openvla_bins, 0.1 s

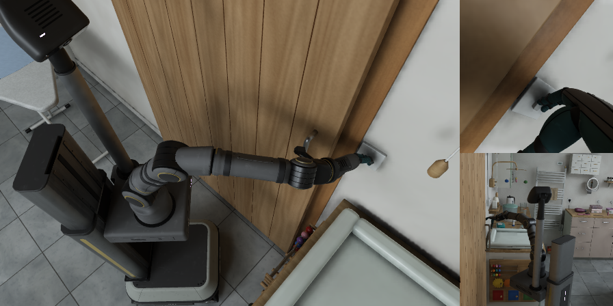R 336 40 879, 42 24 87, 86 -41 -31, 81, tips 13 -11 103, 18 92 103, 3 90 105. Camera 1894, -4 -54 -84

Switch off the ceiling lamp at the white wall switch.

122 131 123 128 128 128 255 128 128 128 128 128 128 128 128 128
